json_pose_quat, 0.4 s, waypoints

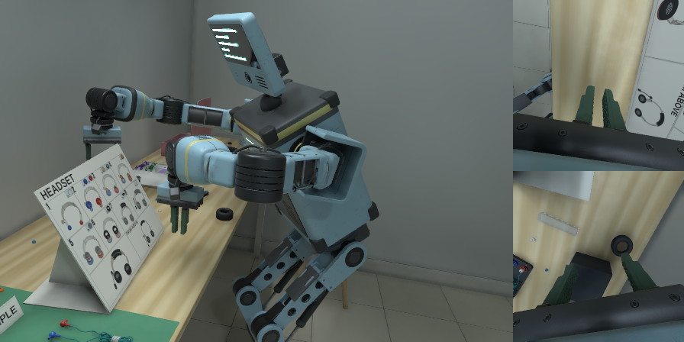R 625 -183 165, 1 1 -100, 100 5 1, 68. L 432 171 94, -1 0 -100, 84 -54 -1, 14. Base. Camera 614 1146 586, -35 -89 -30, -94 34 10
{"right": {"position": [0.625, -0.183, 0.165], "rotation": [0.000, -0.688, -0.726, -0.005], "gripper": 0.068}, "left": {"position": [0.432, 0.171, 0.094], "rotation": [0.002, -0.879, -0.477, 0.002], "gripper": 0.014}, "base": [0.000, 0.000, 0.000]}

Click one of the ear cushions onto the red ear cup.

{"right": {"position": [0.632, -0.184, 0.156], "rotation": [0.000, -0.704, -0.710, -0.005], "gripper": 0.080}, "left": {"position": [0.432, 0.171, 0.093]}}
